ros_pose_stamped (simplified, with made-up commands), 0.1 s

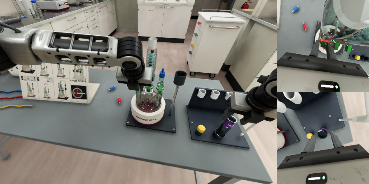R 432 -293 146, 24 -5 -97, -21 -98 0, 49. L 495 68 202, 47 -2 -88, -3 -100 0, 24. Base. Head 8 42. Camera 123 12 515, 74 10 -67, 14 -99 0
right_pose: {position: {x: 0.4317, y: -0.2934, z: 0.1464}, orientation: {x: 0.987, y: -0.102, z: 0.124, w: 0.012}}
right_gripper: {position: 0.0490}
left_pose: {position: {x: 0.4954, y: 0.0679, z: 0.2022}, orientation: {x: 0.970, y: -0.016, z: 0.243, w: 0.004}}
left_gripper: {position: 0.0238}
base: {forward: 0.0000, left: 0.0000, turn_left: 0.000}
head: {pan: 0.140, tilt: 0.734}

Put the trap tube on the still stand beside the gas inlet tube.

right_pose: {position: {x: 0.4332, y: -0.2932, z: 0.1389}, orientation: {x: 0.987, y: -0.102, z: 0.124, w: 0.012}}
left_pose: {position: {x: 0.4953, y: 0.0679, z: 0.2023}, orientation: {x: 0.970, y: -0.016, z: 0.243, w: 0.005}}
head: {pan: 0.138, tilt: 0.733}
